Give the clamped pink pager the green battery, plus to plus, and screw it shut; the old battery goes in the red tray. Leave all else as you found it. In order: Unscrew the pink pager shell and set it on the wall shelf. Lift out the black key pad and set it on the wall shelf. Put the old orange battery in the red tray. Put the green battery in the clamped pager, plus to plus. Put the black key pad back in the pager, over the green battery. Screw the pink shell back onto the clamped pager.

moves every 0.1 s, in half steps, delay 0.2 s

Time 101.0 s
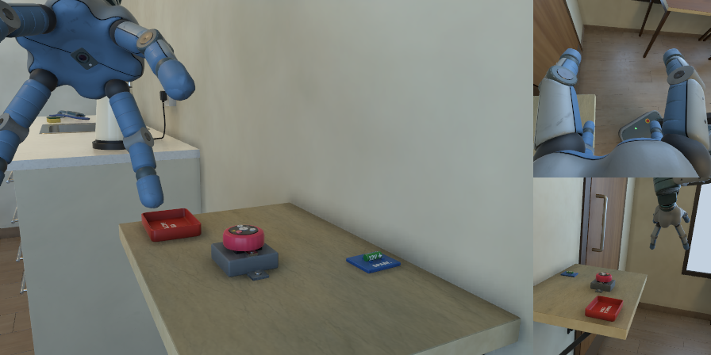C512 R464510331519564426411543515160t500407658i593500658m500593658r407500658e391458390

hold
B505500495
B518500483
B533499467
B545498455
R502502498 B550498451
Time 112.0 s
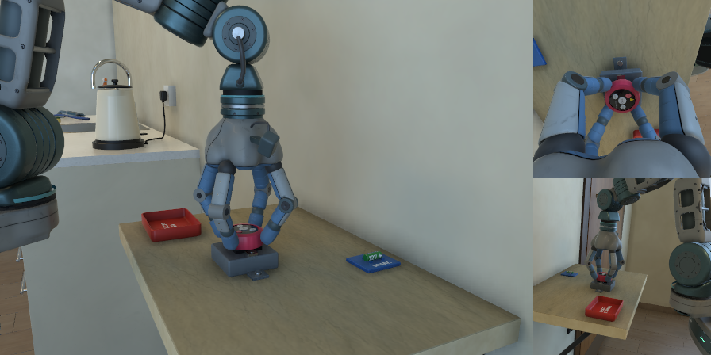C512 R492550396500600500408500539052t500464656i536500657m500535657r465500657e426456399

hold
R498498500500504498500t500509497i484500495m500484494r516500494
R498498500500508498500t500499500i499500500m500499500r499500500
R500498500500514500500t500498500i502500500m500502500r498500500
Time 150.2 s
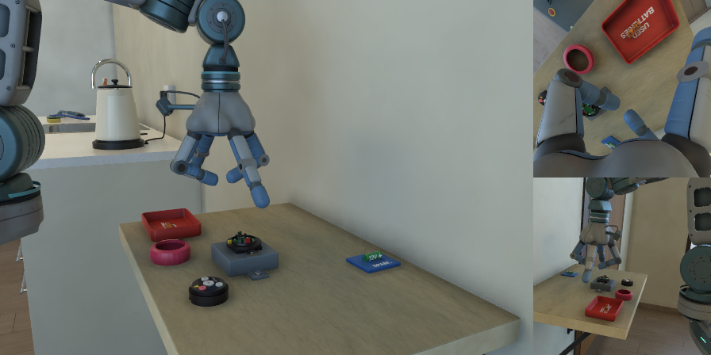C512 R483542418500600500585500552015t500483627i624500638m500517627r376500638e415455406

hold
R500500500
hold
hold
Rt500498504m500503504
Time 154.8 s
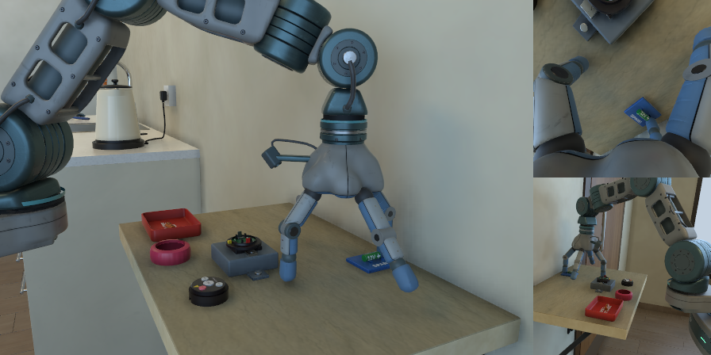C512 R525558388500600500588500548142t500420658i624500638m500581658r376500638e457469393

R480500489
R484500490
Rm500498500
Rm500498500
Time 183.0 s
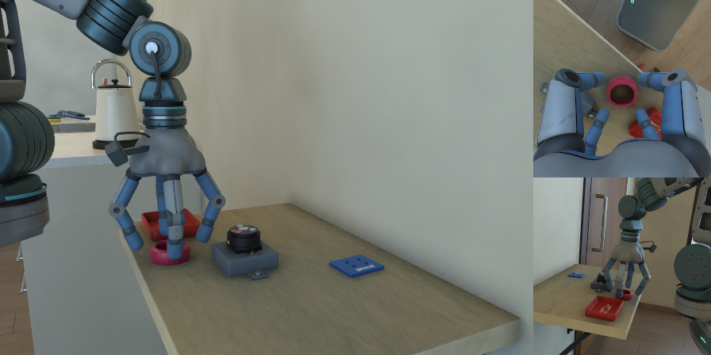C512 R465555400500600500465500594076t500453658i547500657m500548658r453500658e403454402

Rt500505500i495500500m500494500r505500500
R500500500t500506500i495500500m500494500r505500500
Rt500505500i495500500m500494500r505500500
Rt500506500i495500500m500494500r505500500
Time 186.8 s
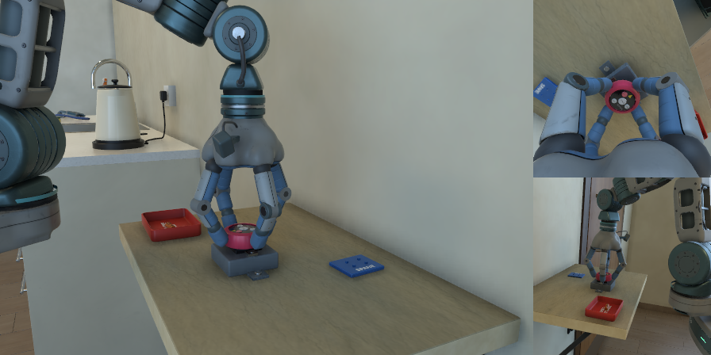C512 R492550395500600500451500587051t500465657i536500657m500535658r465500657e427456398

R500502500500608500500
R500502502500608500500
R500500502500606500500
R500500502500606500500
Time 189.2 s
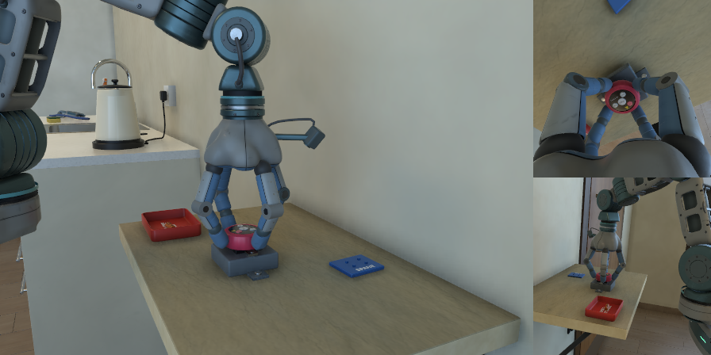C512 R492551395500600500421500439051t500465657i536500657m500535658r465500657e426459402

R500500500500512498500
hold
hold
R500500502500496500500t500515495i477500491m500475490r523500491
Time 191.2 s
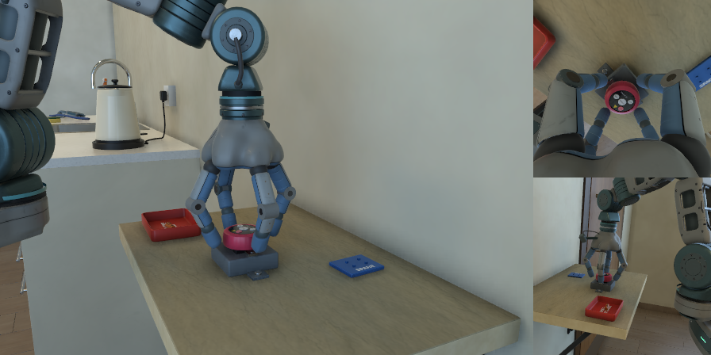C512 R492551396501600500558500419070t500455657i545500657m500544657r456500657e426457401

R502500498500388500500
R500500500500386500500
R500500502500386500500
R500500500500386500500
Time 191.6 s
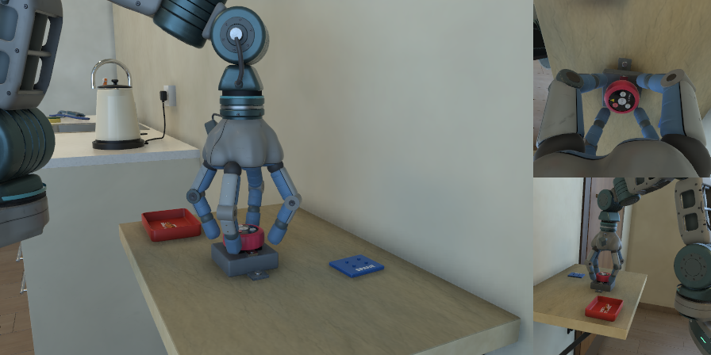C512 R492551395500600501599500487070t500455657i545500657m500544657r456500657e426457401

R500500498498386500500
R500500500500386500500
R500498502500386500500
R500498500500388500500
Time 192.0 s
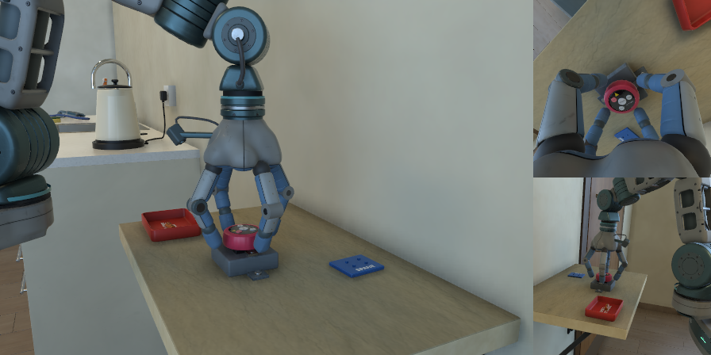C512 R492551395500600500576500565070t500455657i545500657m500544657r456500657e426457400

R500500500500388500500
R500500500500386500500e500500502
R500500500500390500500t500505500i495500500m500495500r505500500
R498500500500408500500
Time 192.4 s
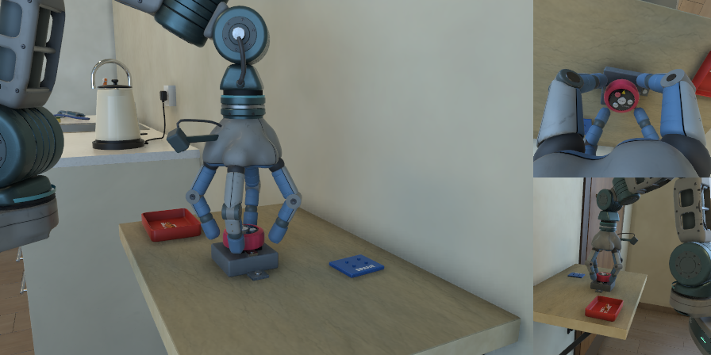C512 R492550396500600500515500599070t500455657i545500657m500544657r456500657e427456399

R500500500500430500500t500505500i495500500m500495500r505500500
R500500498500456500500t500505500i495500500m500495500r505500500
R500500500500476498500t500505500i495500500m500495500r505500500
Rt500505500i495500500m500495500r505500500
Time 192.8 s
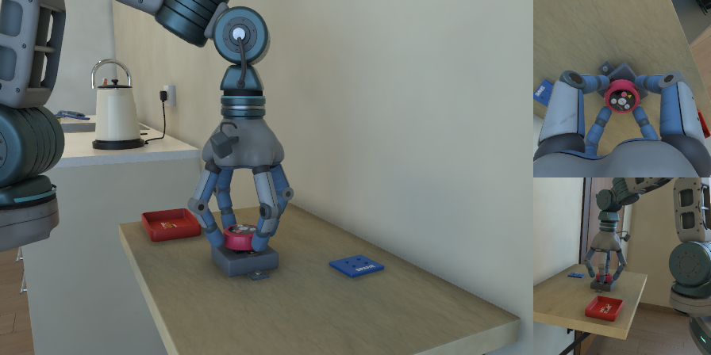C512 R492551396499600500441500581061t500460657i540500657m500540657r460500657e427456399

R500500500500498500500t500499500i501500500m500500501r501500500
Rt500508497i489500496m500489496r511500496
Rt500516494i477500491m500477491r522500491
Rt500522491i469500486m500469485r531500486
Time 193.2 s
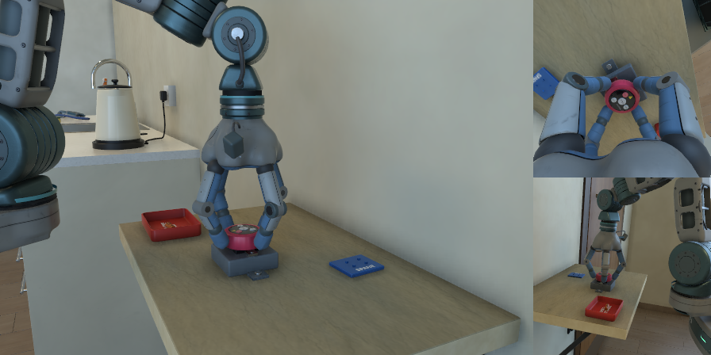C512 R492551395500600500433500574056t500462658i538500658m500537658r463500658e426456398

R500498500500504500500t500520492i470500487m500470487
R500498500500510500500r529500487
R500498500500528500500m500471487
R500498500500552500500
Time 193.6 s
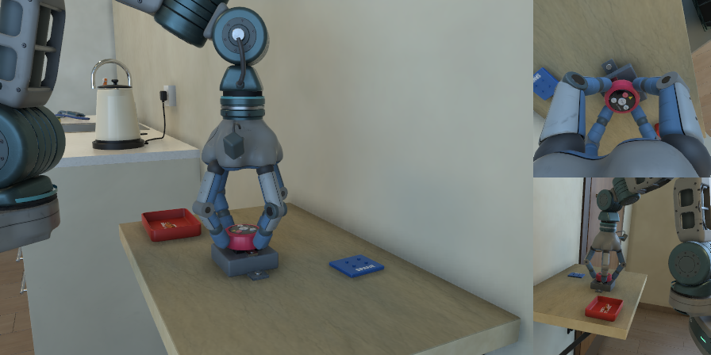C512 R492551396500600500433500574052t500464657i536500657m500535657r465500657e427456398

R500498500500576500500
R500498500500592500500
R500498500498602500500
R500498500498606500500
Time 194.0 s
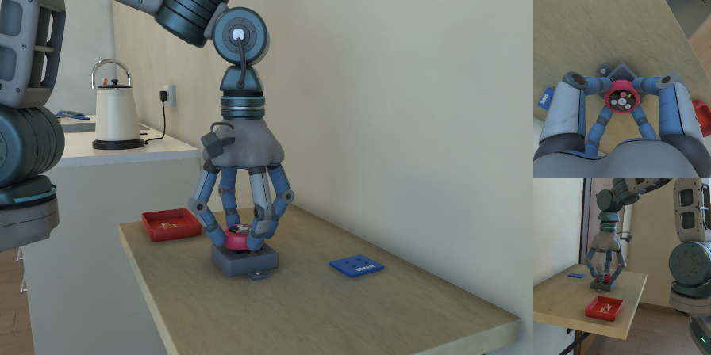C512 R492551395500600500455500590052t500464657i536500657m500535657r465500657e427456399

R500498500500606500500
R500498500500606500500
R500498500500606500500
R500498502500606500500
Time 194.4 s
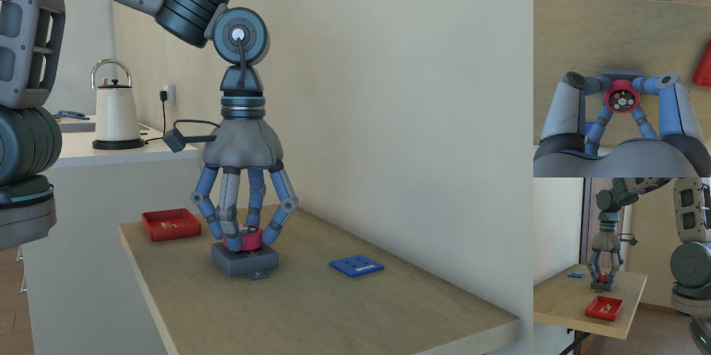C512 R492551395500600500527500596052t500464657i536500657m500535657r465500657e427456399

R500498502500606500500
R500498502500606500500
R500498502500604500500
R500498502500604500500
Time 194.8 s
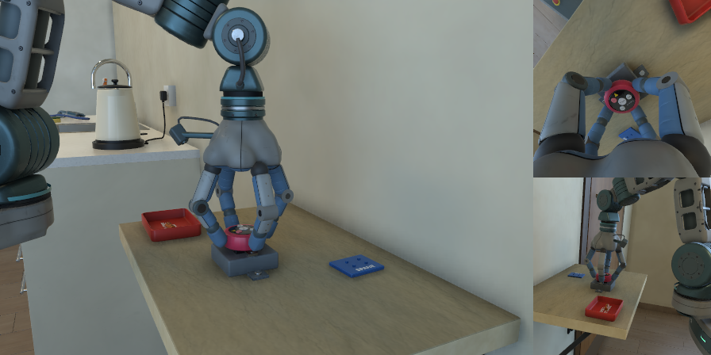C512 R493551395500600500587500550052t500464657i536500657m500535657r465500657e427457400

R500498502500606500500
R500498502500606500500
R500498502500606500500
R500498502500606500500
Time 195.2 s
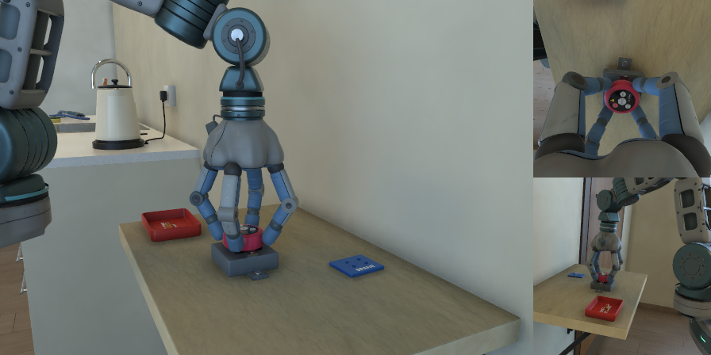C512 R492551395500600500597500476052t500464657i536500657m500535657r465500657e426457400

R500498502502606500500
R500498502502606500500
R500498502500594500500e495508507
R500498502500574500500
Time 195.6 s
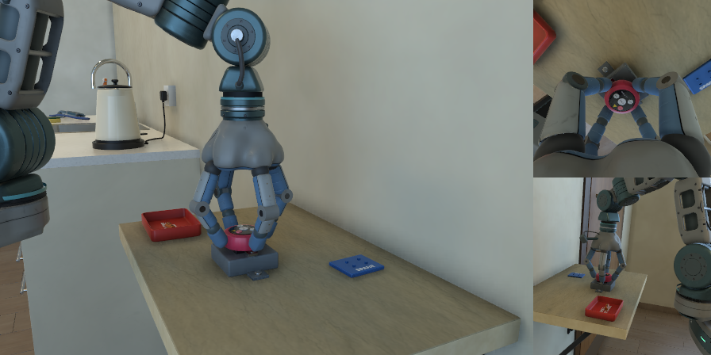C512 R492551395500600500544500410052t500464657i536500657m500535657r465500657e426457401

R500498502500556498500
R500498502500542500500
R500498502500534500500
R500498502500532500500
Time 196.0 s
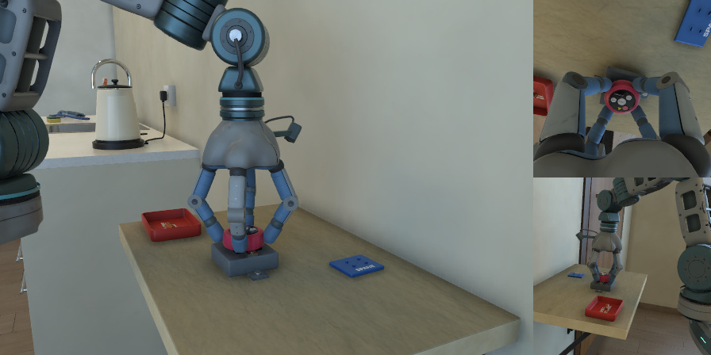C512 R492551395500600500489500401052t500464657i536500657m500535657r465500657e426459402

R500498502500532500500
R500498502500532500500
R500498502502532500500
R500498502502532500500
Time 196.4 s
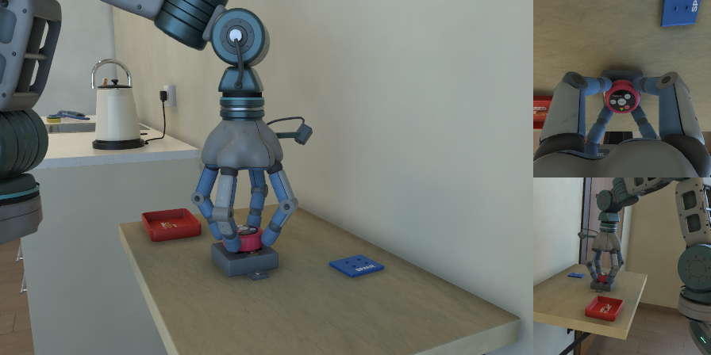C512 R492551395500600500468500405052t500464657i536500657m500535657r465500657e426459402

R500498502500532500500
R500498502500532500500
R500498502500534498500
R500498502500534498500
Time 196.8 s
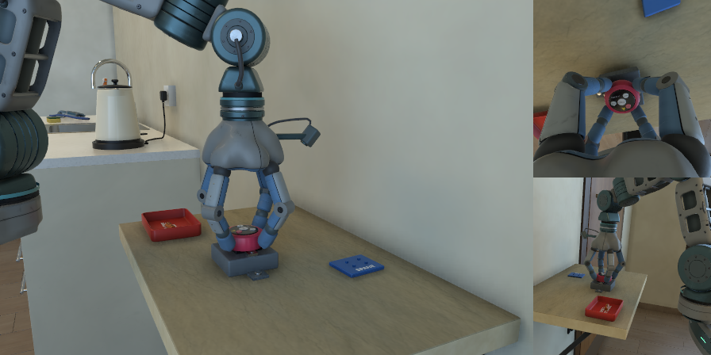C512 R492551395500600500444500417052t500464657i536500657m500535657r465500657e426459402

R500498502500528500500
R502498502500520500500
R500500500500498500500
hold
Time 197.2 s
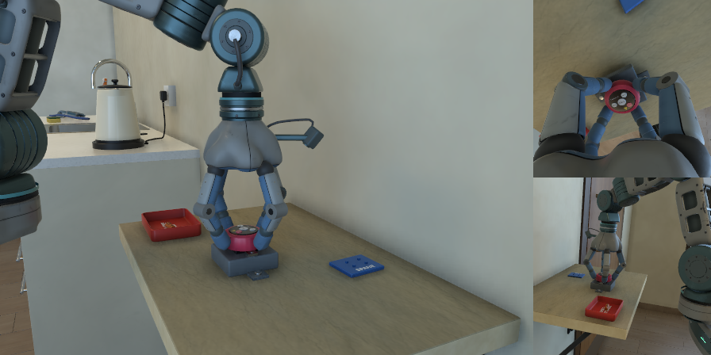C512 R492551395500600500427500432052t500464657i536500657m500535657r465500657e426459402

hold
hold
hold
Rt500516495i475500490m500474489r525500490
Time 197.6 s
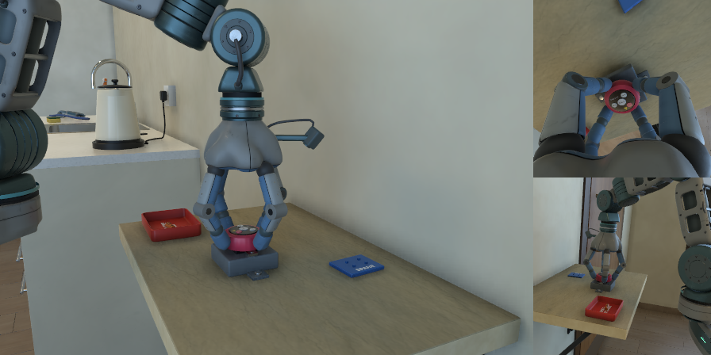C512 R492551395500600500427500431052t500464657i536500657m500535657r465500657e426459402

Rt500507498i489500496m500489496r511500496
Rt500499500i501500500m500501500r499500500
Rt500497500i503500500m500503500r497500500
Rt500496500i504500500m500504500r496500500
Rt500491500i509500500m500510500r490500500
hold
Rt500495500i505500500m500506500r494500500
Rt500497500i504500500m500504500r496500500
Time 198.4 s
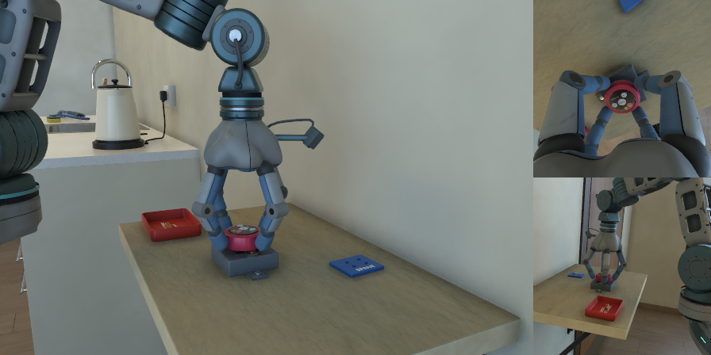C512 R492551395500600500428500431063t500459657i541500657m500540657r460500657e426459402

R500490500t500486500i515500500m500514500r486500500
R500478500t500474500i526500500m500526500r474500500
R500460500499500494500t500466500i535500500m500535500r465500500
R498448500498498488500t500466500i536500500m500536500r464500500
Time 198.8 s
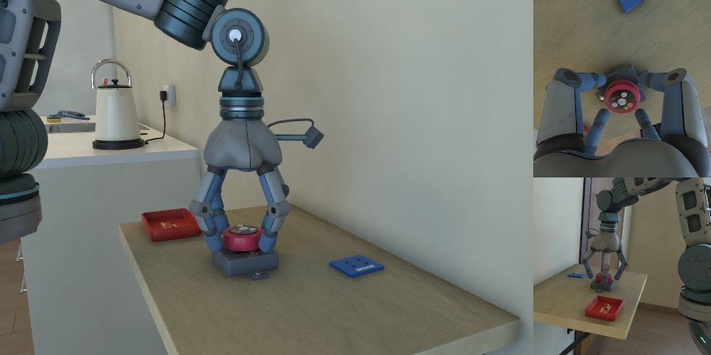C512 R492551395500600500428500431080t500450657i549500657m500549657r451500657e425459402

R496442501499498478500
R494446501497496468500i513500499
R494448501497496464500
R494448501494496462500
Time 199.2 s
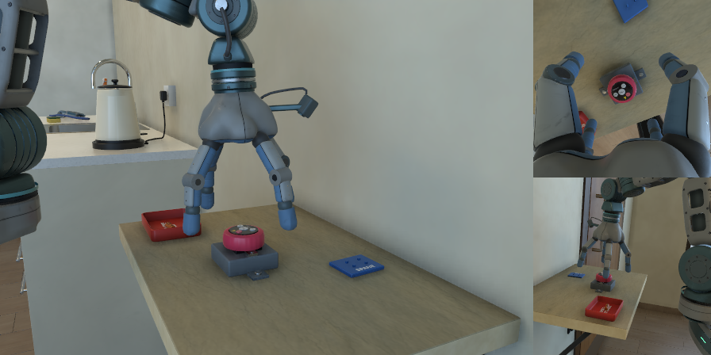C512 R492541395509600499428506430160t500409658i590500658m500590658r411500658e417456403

R496450501494496462500
R494450501495496464500
R492450501495496464500
R492452501494496462500
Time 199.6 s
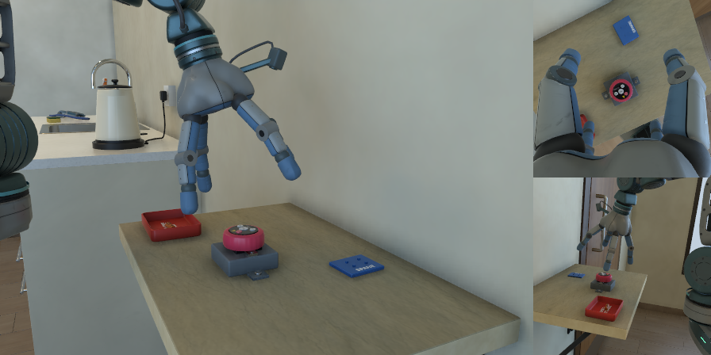C512 R492531396532595497433520428160t500407657i593500657m500594658r406500657e398454405

R488452502495496464500
R486452500493496467500
R486460500494498475500
R488472502498498484500
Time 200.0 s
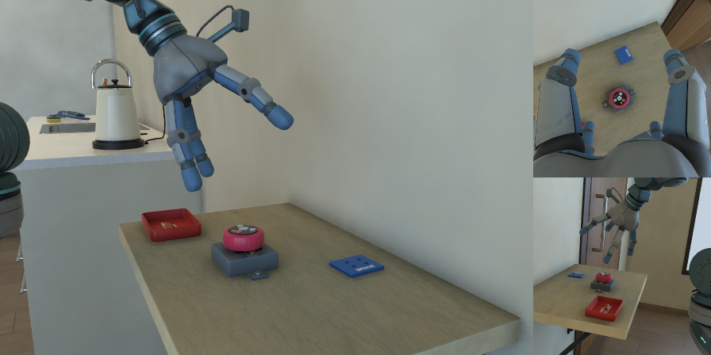C512 R491520396556582495443534425160t500407657i593500657m500594658r406500658e382455408

R494484501499500492500
R498496500
hold
hold
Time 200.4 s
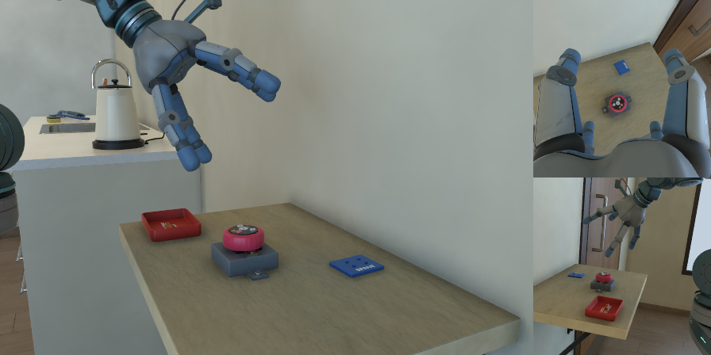C512 R489513396569572494451541423160t500407657i593500657m500594658r406500658e372457409

hold
hold
hold
hold
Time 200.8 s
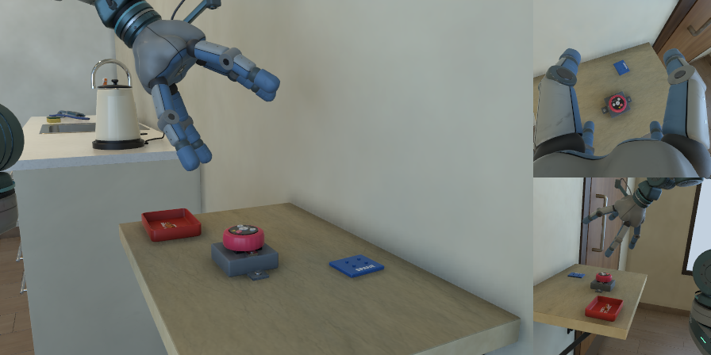C512 R488512396569572493451541423160t500407657i593500657m500594658r406500658e372457409

hold
hold
hold
hold
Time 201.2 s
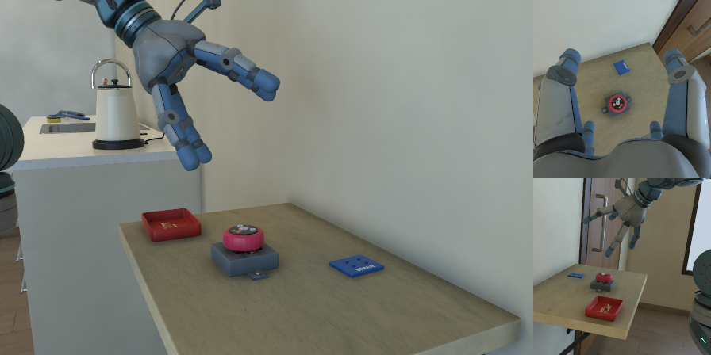C512 R488512396569572493451541423160t500407657i593500657m500594658r406500658e372457409

done
